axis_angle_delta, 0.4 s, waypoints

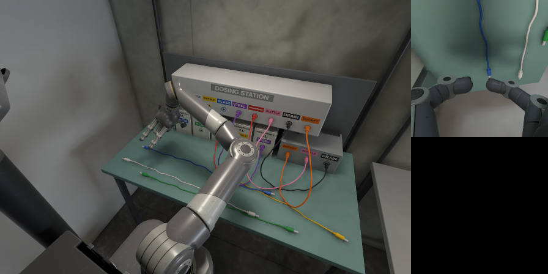R 547 409 965, -3 35 -94, -99 11 8, 20, tips 0 -23 157, 30 125 157, 0 21 160, -30 125 157. Base. Camera -73 -213 1648, 65 40 -65, 50 -86 -2

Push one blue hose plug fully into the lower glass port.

position: -3.4 10.4 -10.0; rotation: -0.06 -0.13 0.99 15.4; gripper: 2.0; thumb: 0.0 0.0 0.0; index: 0.0 0.0 0.0; middle: 0.0 0.0 0.0; ring: 0.0 -0.1 0.0
base: 0.0 0.0 0.0
